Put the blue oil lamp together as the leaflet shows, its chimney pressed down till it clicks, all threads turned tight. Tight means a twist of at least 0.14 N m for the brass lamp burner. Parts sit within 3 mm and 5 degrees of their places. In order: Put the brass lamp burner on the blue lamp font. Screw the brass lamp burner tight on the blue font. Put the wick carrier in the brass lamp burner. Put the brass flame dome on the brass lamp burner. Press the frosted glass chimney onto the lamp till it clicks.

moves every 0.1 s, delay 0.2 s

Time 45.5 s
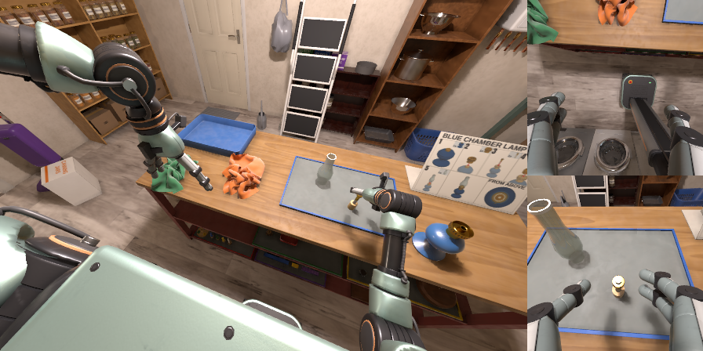C550 R599640353517571568597500475064t500459645i512540646m488539646e564625242 L447580321500600500594500467126t500575645i512426647m488426647e391491273

hold
hold
hold
hold
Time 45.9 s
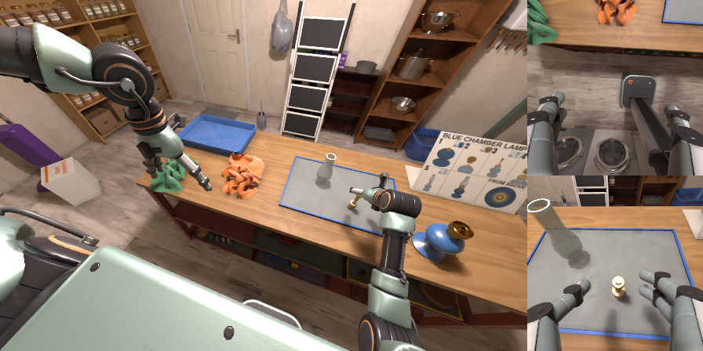C550 R598640353517571568597500476064t500459645i512540646m488539646e563625242 L446580321500600500594500467126t500575645i512426647m488426647e390492273

hold
R501501501t500505500i500495500m500495500
R502504503
R502507503t500505500i500495500
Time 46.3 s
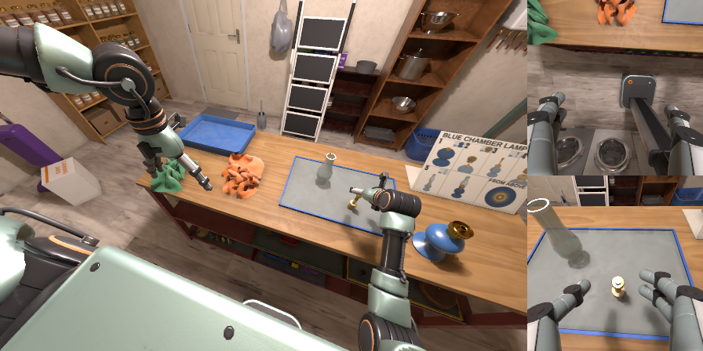C550 R598640353517571568597500476064t500459645i512540646m488539646e563625242 L446580321500600500594500467126t500575645i512426647m488426647e389492273

R503509502t500505500i500495500m500495500
R503510502t500505500i500495500
R502511503t500505500i500495500m500495500
R502511503501501500500t500504500i500495500m500496500
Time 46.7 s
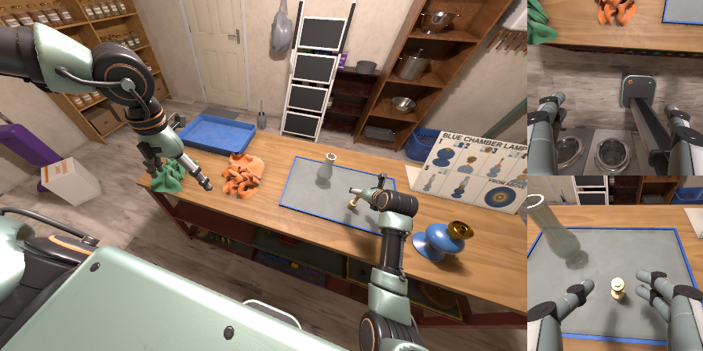C550 R599643355517571568597500476053t500464645i512535646m488534646e564625243 L446580321500600500594500467126t500575645i512426647m488426647e390492273

R502510502t500504500i500495500m500496500
R501509501t500504500i500495500m500496500
R501508500500500500500t500504500i500495500m500496500
R500507499t500504500i500495500m500496500
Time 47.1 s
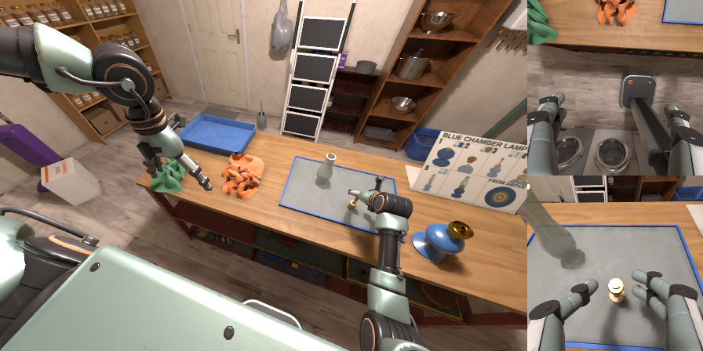C550 R600648356518571569597500475042t500469645i512529646m488529646e564625243 L446580321500600500594500467126t500575645i512426647m488426647e390492273

R500505499t500504500i500495500m500496500
R500503499t500504500i500495500m500496500
Rt500504500i500495500m500496500
Rt500504500i500495500m500496500
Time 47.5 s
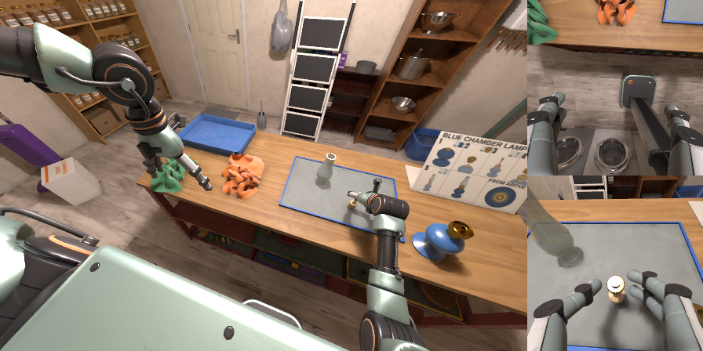C550 R600652357518571568597500475033t500474645i512523646m488525646e564625242 L446580321500600500594500467126t500575645i512426647m488426647e390492273

Rt500504500i500495500m500496500
Rt500504500i500495500m500496500
Rt500504500i500495500m500496500
Rt500504500i500495500m500496500
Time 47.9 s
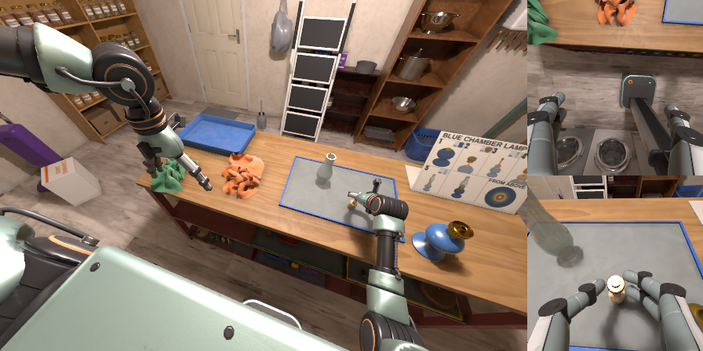C550 R600652357518571568597500475023t500479645i512517646m488520646e564625242 L446580321500600500594500467126t500575645i512426647m488426647e390492273

Rt500499500i500501500m500496500
R500500499t500501500i500499500m500499500
Rt500505498i500496498m500498499
Rt500510496i500492497m500496498
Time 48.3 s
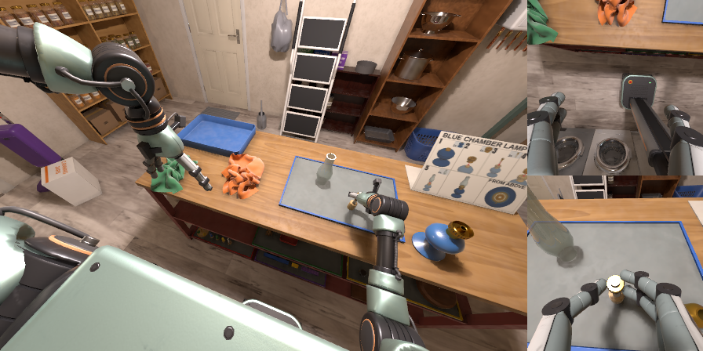C550 R600652357518571568597500475018t500481646i512515647m488517647e564625242 L446580321500600500594500467126t500575645i512426647m488426647e390492273

Rt500509497i500493497
hold
Rm500495499
hold
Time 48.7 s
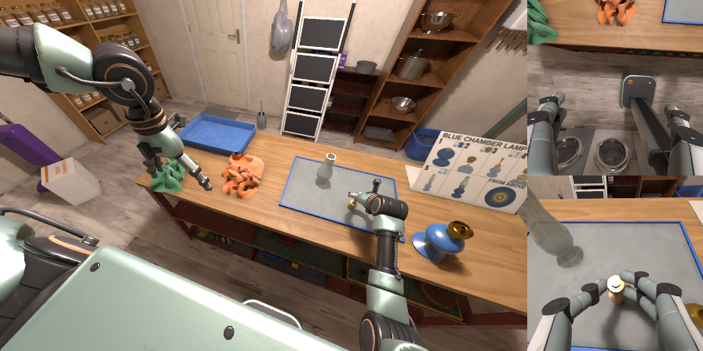C550 R600652357518571568597500475016t500482645i512514646m488517646e564625242 L446580321500600500594500467126t500575645i512426647m488426647e390492273

hold
R500496499m500495498
R500491499
R500483499
R500477499
R500473499
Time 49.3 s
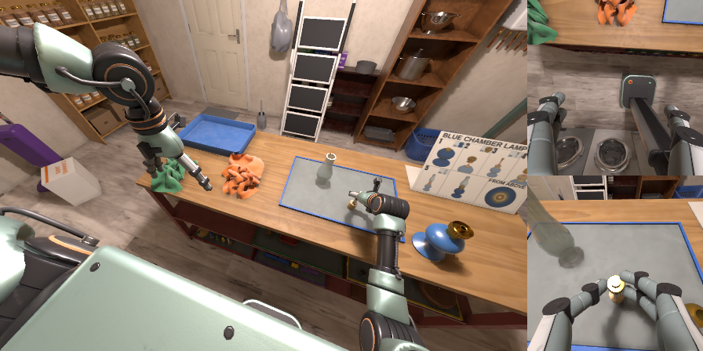C550 R600650356518571568597500475015t500482645i512514646m488516646e564625243 L446580321500600500594500467126t500575645i512426647m488426647e390492273

R502470498
R508469494501502501500
R516470489503504501500t500506498i500496499
R523467483504506501500
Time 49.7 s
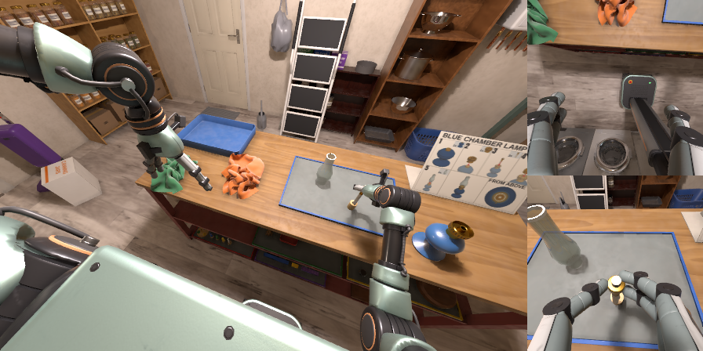C550 R600638356518570569597500474015t500483645i512513646m488517646e565624245 L446580321500600500594500467126t500575645i512426647m488426647e390492273

R528465479504507502500
R531466478504507501500
R533469477503506500500
R535471475502506500500
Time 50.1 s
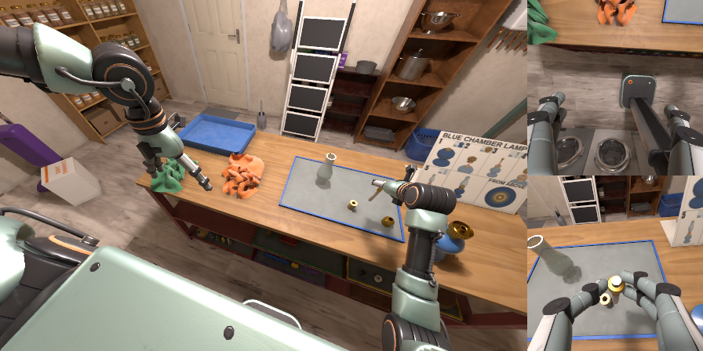C550 R611624349523567570594504466015t500483645i512513646m488517646e575623242 L446580321500600500594500467126t500575645i512426647m488426647e390492273

R537474474502506500500
R538478473501506500500
R539480472500507500500
R540484472499507499500
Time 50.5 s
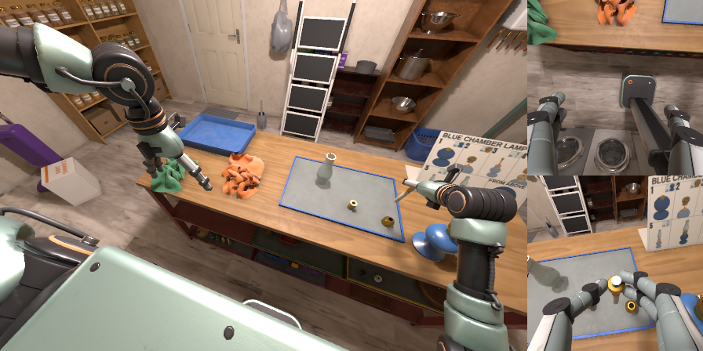C550 R627612338530565570590505457015t500483645i512513646m488517646e594617232 L446580321500600500594500467126t500575645i512426647m488426647e389492273

R540487472498507499500
R540490471497507500500
R541494471496508500500
R539498473496508500500
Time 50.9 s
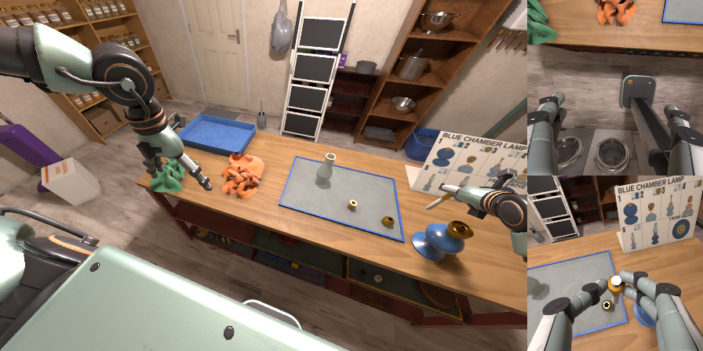C550 R644605326538566565585503448015t500483645i512513646m488517646e614604219 L446580321500600500594500467126t500575645i512426647m488426647e389492273

R535502475496507500500
R526503481497506500500
R517503487498504500500
R508502493499502500500
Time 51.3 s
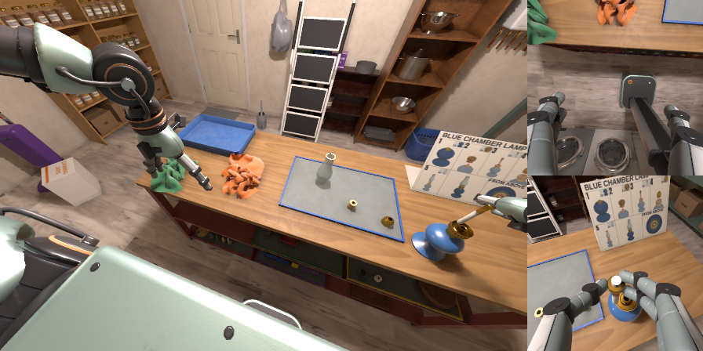C550 R661606315544570556579500438015t500483645i512513646m488517646e625587207 L446580321500600500594500467126t500575645i512426647m488426647e389492274

hold
hold
hold
hold
hold
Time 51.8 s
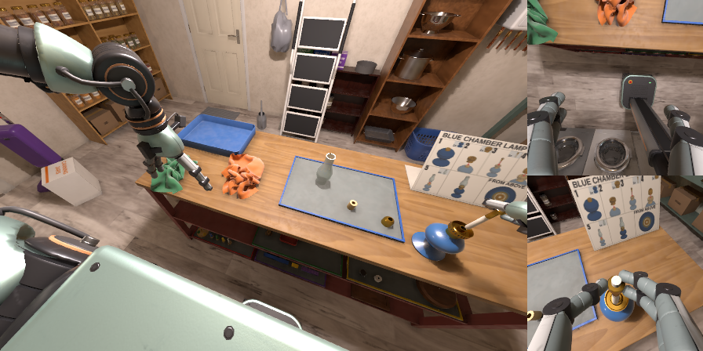C550 R665607313546571554577499436015t500483645i512513646m488517646e627584204 L446580321500600500594500467126t500575645i512426647m488426647e389492273

R498498499
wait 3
R499500499501500498500
R499503499503500494500
R499504499504500492500
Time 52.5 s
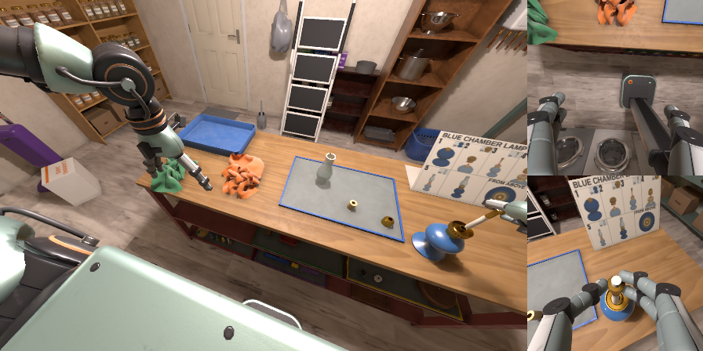C550 R664607313546570554577499436015t500483645i512513646m488517646e627584204 L446580321500600500594500467126t500575645i512426647m488426647e389492273

R498504498503500494500
R498504498i500497500m500494498
R499505499501500499500
R500505500
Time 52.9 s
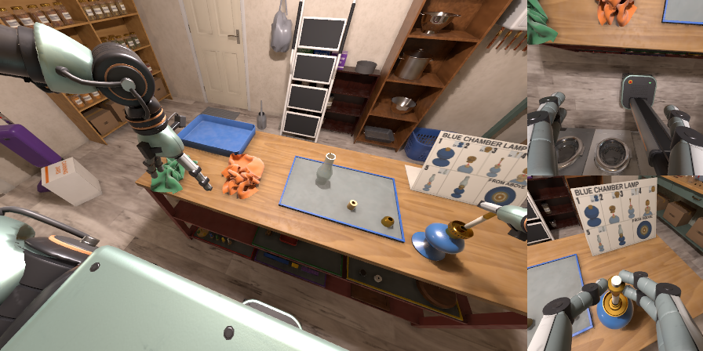C550 R664609313552564557577495436015t500483645i512513646m488517646e626584201 L446580321500600500594500467126t500575645i512426647m488426647e389492273

R500505499
R499504499
R499505498t500507498i500496499m500493498
R500498498t500508497i500495498m500492497
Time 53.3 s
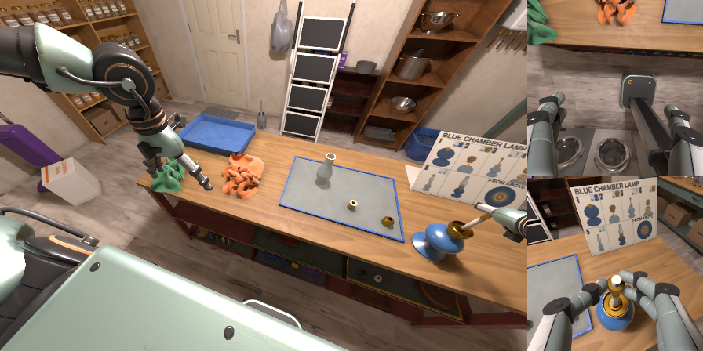C550 R664611313552563558577495436015t500483645i512513647m488517646e625586201 L446580321500600500594500467126t500575645i512426647m488426647e389492273

R500498498t500509497i500494498
hold
hold
hold
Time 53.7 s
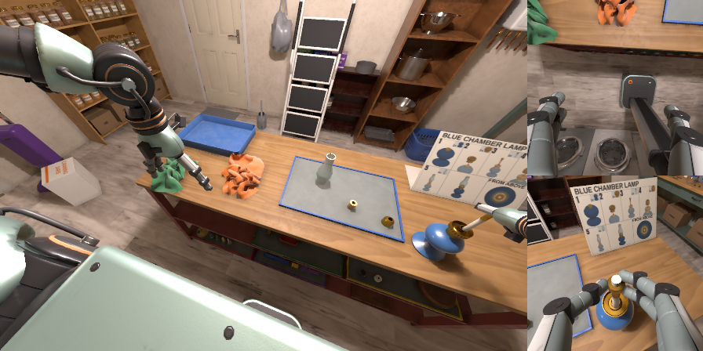C550 R664611313552563558577495436014t500483645i512513647m488516646e625586201 L446580321500600500594500467126t500575645i512426647m488426647e390492274

hold
R498491499t500507498i500496499m500494499
R499484499
R499487499m500494498
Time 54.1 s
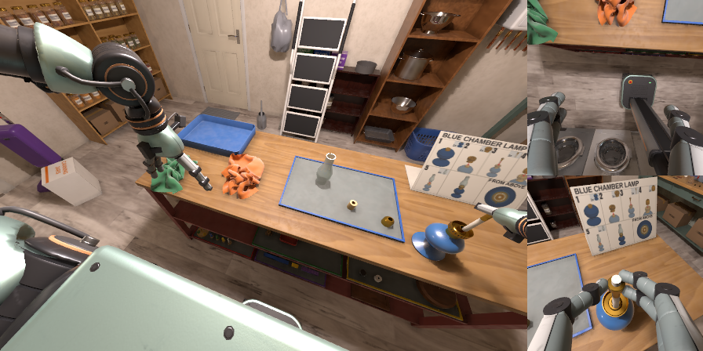C550 R664611313552563558577495436014t500483645i512513647m488516646e625585201 L446580321500600500594500467126t500575645i512426647m488426647e390492273

Ri500495498
hold
hold
R500500499501500499500
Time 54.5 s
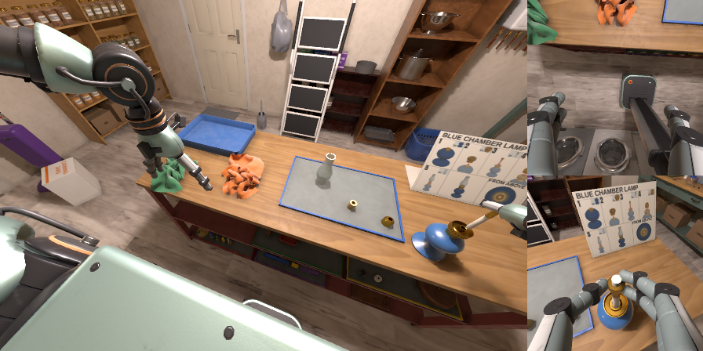C550 R664607313552563558577495436014t500483645i512513647m488516646e627583201 L446580321500600500594500467126t500575645i512426647m488426647e389492273

R500503499504500497500
R499505499505500496500
R498505498504500497500
R498504498502500498500
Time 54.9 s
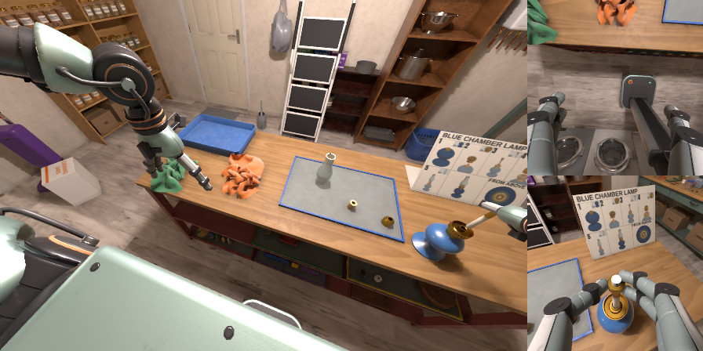C550 R664608313554560560577495436014t500483645i512513647m488516646e627582200 L446580321500600500594500467126t500575645i512426647m488426647e389492273

R499504499
R499505499
R499504499
R499504499
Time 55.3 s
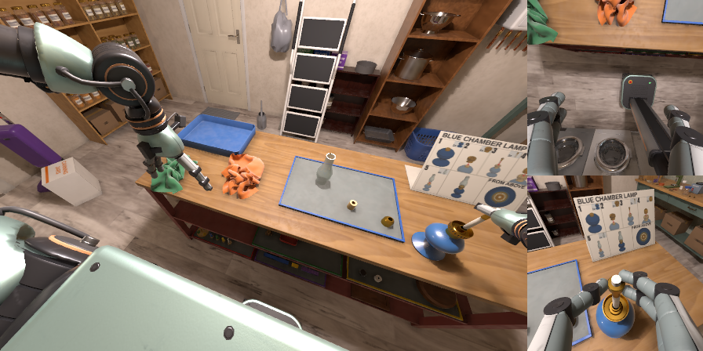C550 R664610313555557561576495436014t500483645i512513647m488516646e626583198 L446580321500600500594500467126t500575645i512426647m488426647e389492274

R499504499
R499503499
R499501499
hold
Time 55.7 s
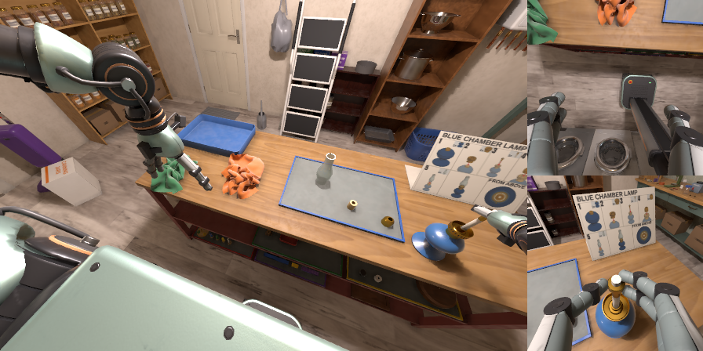C550 R664612313555557561576495436014t500483645i512513647m488516646e625585198 L446580321500600500594500467126t500575645i512426647m488426647e389492273

hold
R500508499
R500517499
R500525498
R499528498
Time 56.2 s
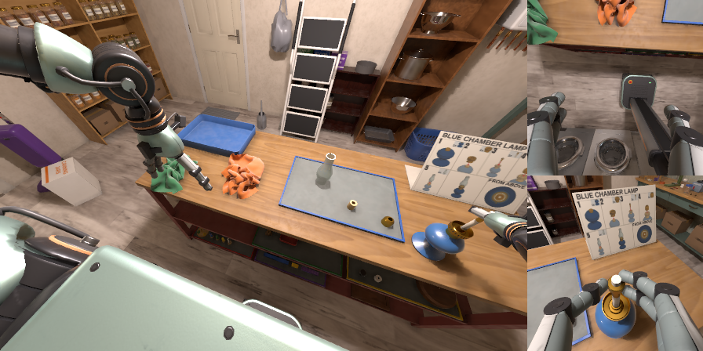C550 R664614313555557561576495436014t500483645i512513647m488516646e624587198 L446580321500600500594500467126t500575645i512426647m488426647e389492273

R499528499
R499524499
R499520499
R499517499
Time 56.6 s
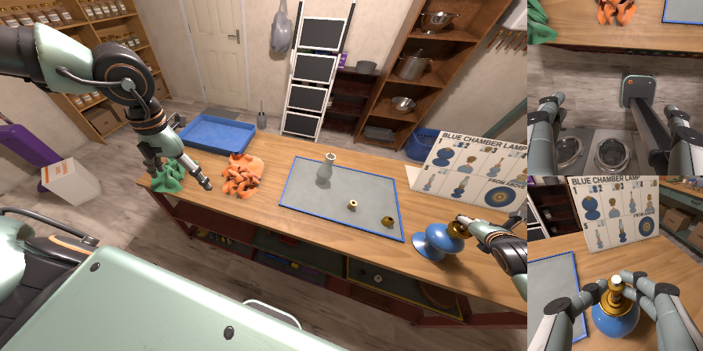C550 R664628313555557561576495436014t500483645i512513647m488516646e618597199 L446580321500600500594500467126t500575645i512426647m488426647e389492273

R499512499
R500508499
hold
R499500499
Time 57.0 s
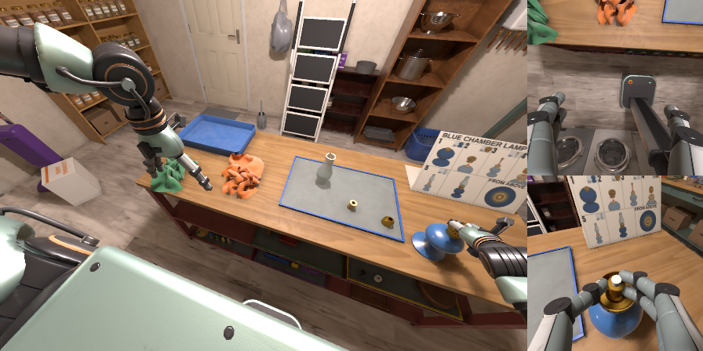C550 R664635313555557561576495436014t500483645i512513647m488517646e613602200 L446580321500600500594500467126t500575645i512426647m488426647e389492273

hold
Rt500509497i500494498m500492498
Rt500507497i500495498m500494498
R499499499t500502499i500498499m500498499
R498497499t500499500i500501500m500501500
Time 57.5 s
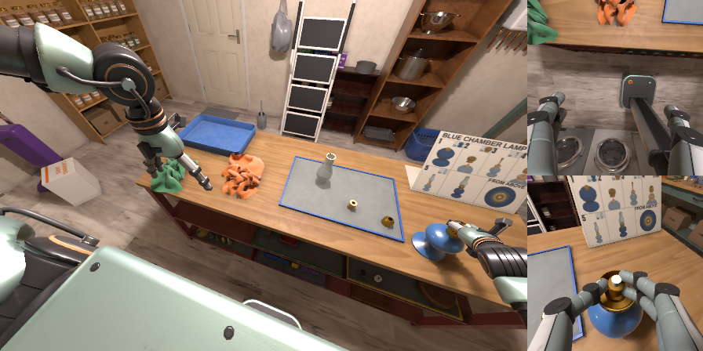C550 R664635313555557561576495436014t500483645i512513647m488516646e613603200 L446580321500600500594500467126t500575645i512426647m488426647e390492274

R499496499t500498500i500502500m500502500
R499493499t500497500i500504500m500503500
R499487499t500496500i500505500m500504500
R497482498t500488500i500515500m500512500
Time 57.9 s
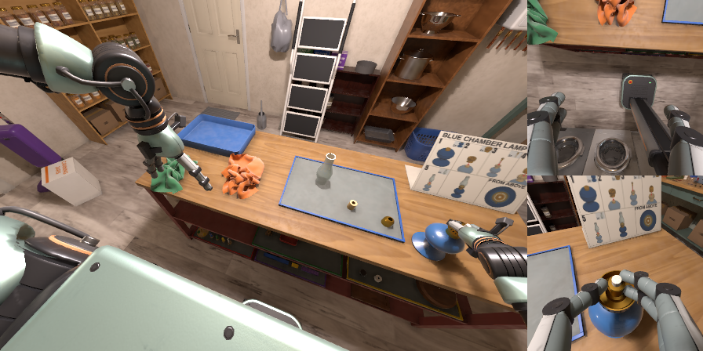C550 R664634313555557561576495436018t500481645i512514647m488519646e613602199 L446580321500600500594500467126t500575645i512426647m488426647e389492273

R487482497499498499500t500481500i500521500m500520500
R475486495497497498500t500481500i500521500m500519500
R464493497497496499500m500512500
R459501503498496500500
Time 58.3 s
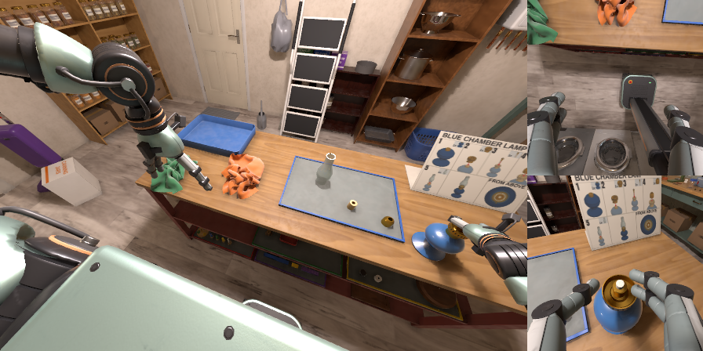C550 R661628312555557561577494437040t500471646i512527647m488529646e616598198 L446580321500600500594500467126t500575645i512426647m488426647e389492273

R460512509499496501500
R464521515499496502500
R470527519498497502500
R476531521497497503500
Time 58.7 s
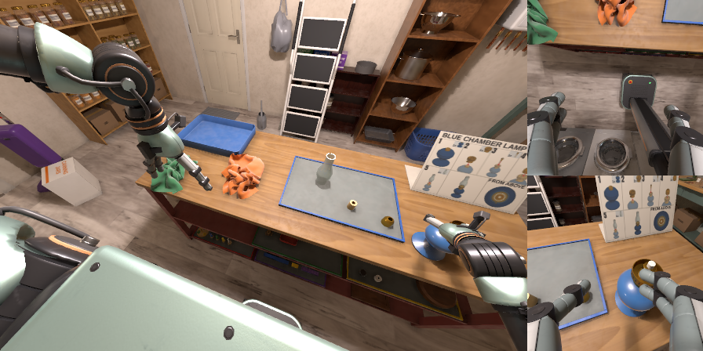C550 R645629314551559563581492442065t500458646i512540647m488540646e608607199 L446580321500600500594500467126t500575645i512426647m488426647e390492274

R481533522496497503500
R484535522496497502500
R488534521495497502500
R492531519494497502500
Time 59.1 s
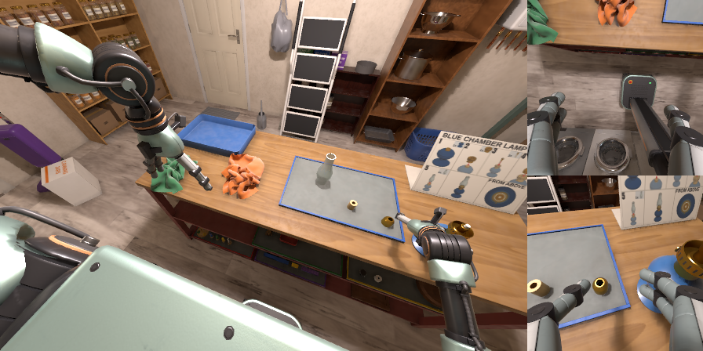C550 R633645324545564562584492446065t500458646i512540647m488541646e589622211 L446580321500600500594500467126t500575645i512426647m488426647e390492273

R495524516495498501500
R498517510497498501500
R499508504
hold
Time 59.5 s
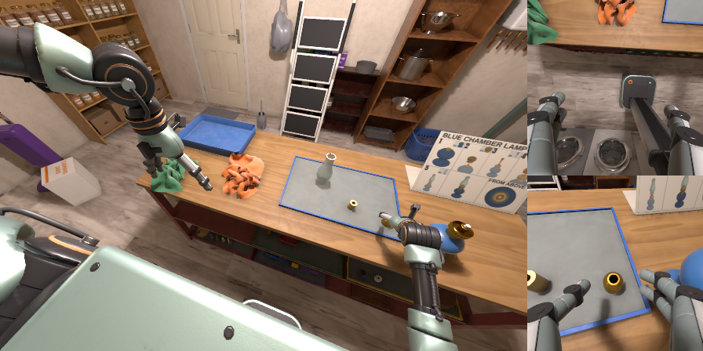C550 R629658332542570558586490450065t500458646i512540647m488541646e580626223 L446580321500600500594500467126t500575645i512426647m488426647e390492273

hold
hold
hold
hold
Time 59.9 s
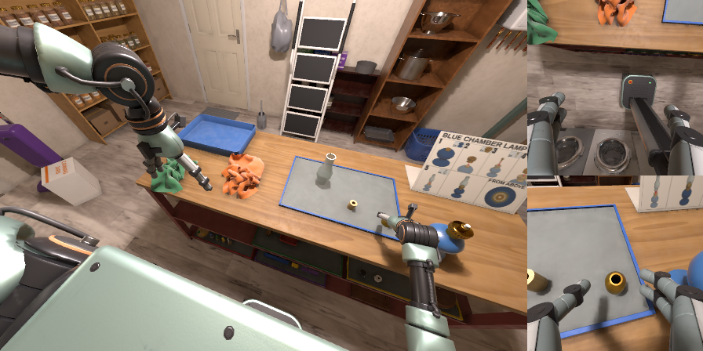C550 R629660333541570558587490451065t500458646i512540647m488541646e579626224 L446580321500600500594500467126t500575645i512426647m488426647e390492273

R501499499
R502499499
hold
hold
hold
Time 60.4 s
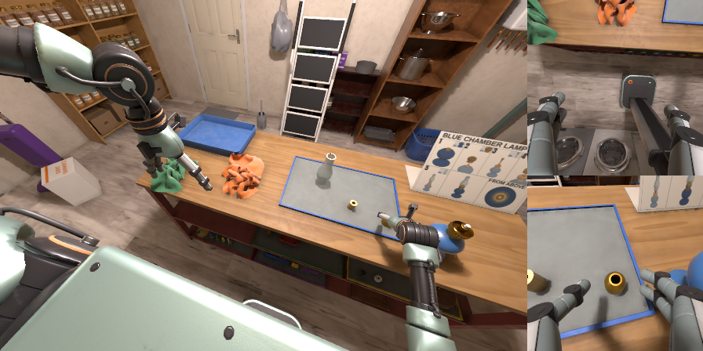C550 R630660333541570558587490451065t500458646i512540647m488541646e579625224 L446580321500600500594500467126t500575645i512426647m488426647e390492273

R502503502t500505500i500495500m500495500
R504508505
R504512506t500505500i500495500m500495500
R503515505t500505500i500495500m500495500
R503515504t500505500i500495500m500495500
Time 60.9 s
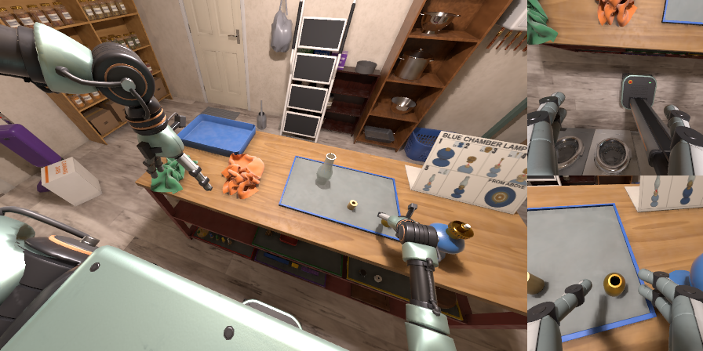C550 R631661334541570558587490451061t500460646i512539647m488539646e580625226 L446580321500600500594500467126t500575645i512426647m488426647e390492273

R503514504t500505500i500495500m500495500
R502512502t500505500i500494500m500495500
R500510499t500505500i500494500m500495500
R500506499t500505500i500494500m500495500
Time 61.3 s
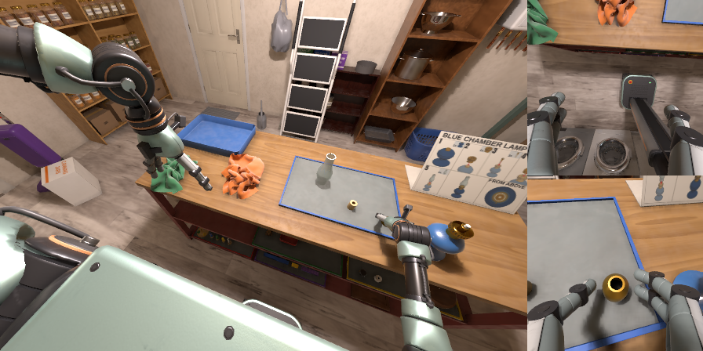C550 R632668337541570558587490451048t500467646i512532647m488532647e579625229 L446580321500600500594500467126t500575645i512426647m488426647e390492273

R500503499t500505500i500494500m500495500
R500501499t500505500i500494500m500495500
Rt500501500i500494500m500500501
Ri500497500m500501500
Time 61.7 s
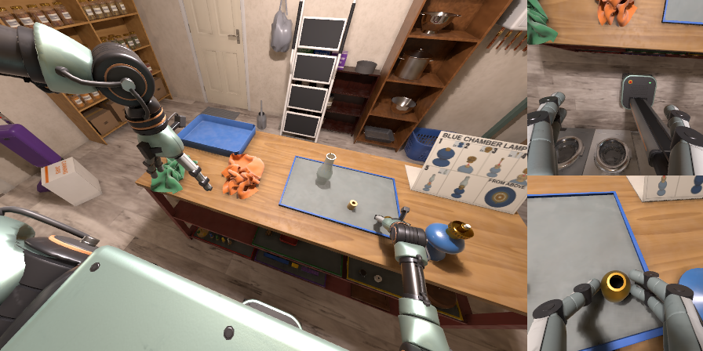C550 R632672337541570558587490451038t500472646i512526647m488528647e579625229 L446580321500600500594500467126t500575645i512426647m488426647e390492273

Rt500505499i500497499m500496499
Rt500509498i500495498m500493498
Rt500508498m500495499
R500499499t500508498i500494498m500495499
R500495499
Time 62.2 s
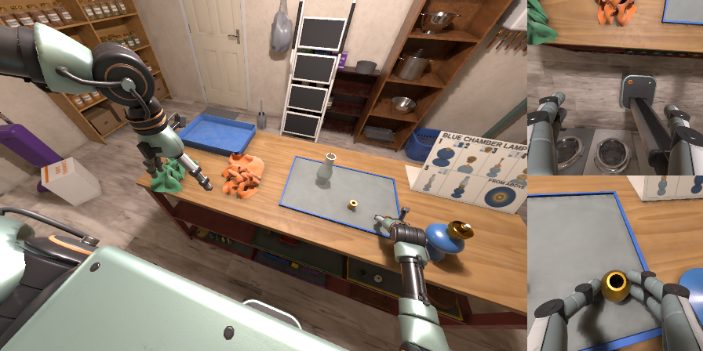C550 R632672337541570558587490451033t500474646i512523647m488526647e579625229 L446580321500600500594500467126t500575645i512426647m488426647e390492273

R501489498
R504478495502502500500m500494499
R507468492503504501500
R510459488504504502500
R513453485505504502500
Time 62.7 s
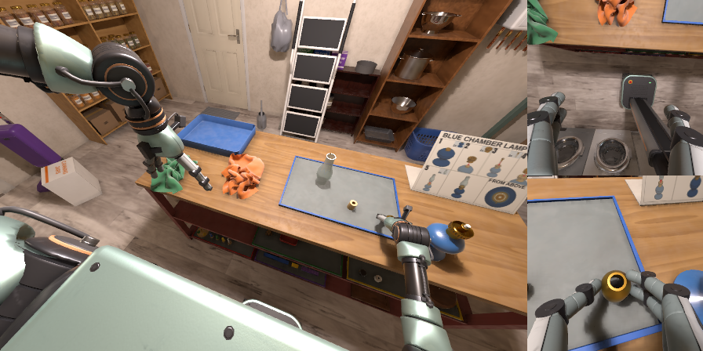C550 R633667336542570558586491450033t500474646i512522647m488527647e580625228 L446580321500600500594500467126t500575645i512426647m488426647e390492273

R515453482504504501500
R517455481503504501500t500509497i500494498m500493498
R519455480503503501500
R520456478501503500500t500510497i500493498m500492498
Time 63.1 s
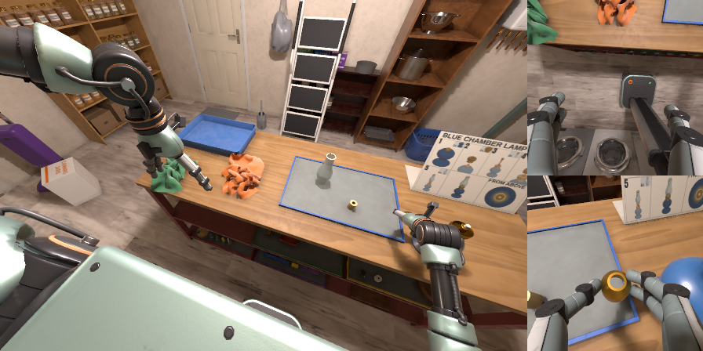C550 R638648330544567560583496444033t500474646i512522647m488526647e589622221 L446580321500600500594500467126t500575645i512426647m488426647e390492273

R521461476499503499500
R523464474498502499500
R526470472496503499500
R525479472495503499500
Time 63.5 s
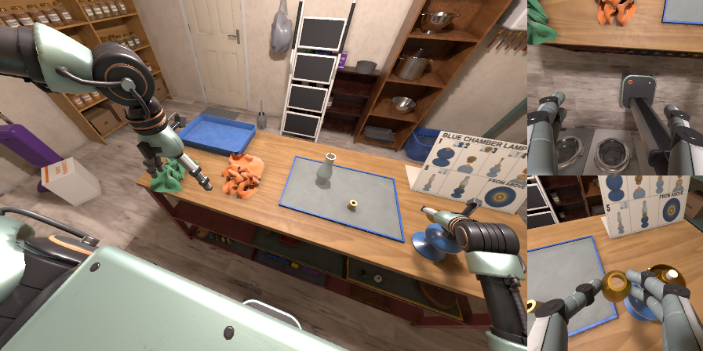C550 R647630321546566559580497440032t500475645i512522647m488526647e606611211 L446580321500600500594500467126t500575645i512426647m488426647e389492273

R520489477495503499500
R514497483496503499500
R508500491497502500500
R502499497
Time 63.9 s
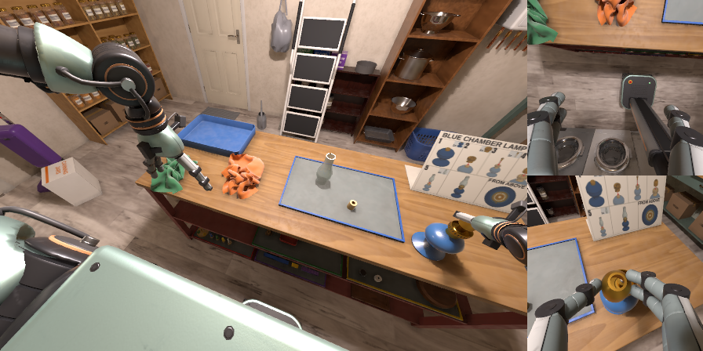C550 R657620310550569552577492437032t500475645i512522647m488526647e621592201 L446580321500600500594500467126t500575645i512426647m488426647e389492274

hold
hold
hold
hold
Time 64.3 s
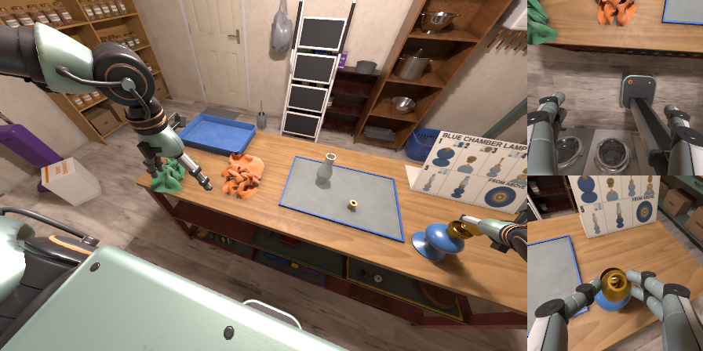C550 R660621308551570550576490436032t500475645i512522647m488526647e623590200 L446580321500600500594500467126t500575645i512426647m488426647e389492273

hold
R498499499
hold
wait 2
R505502505500500499500
